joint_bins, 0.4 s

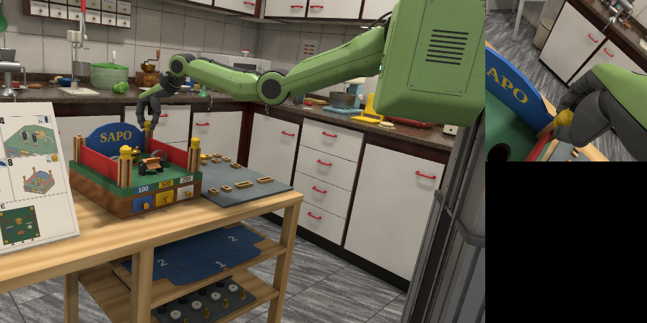R joints 57 8 44 -63 11, 756 -254 968, 1 4 -100, 96 -27 0, 16, tips 15 30 124, 24 60 126, 6 62 125, -10 43 56. Torso joints 759. Base. Camera 206 815 1225, 21 -94 -28, -96 -25 12

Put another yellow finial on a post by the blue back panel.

127 128 129 130 123 0 128 132 126 127 127 127 128 127 128 128 128 128 128 128 128 128
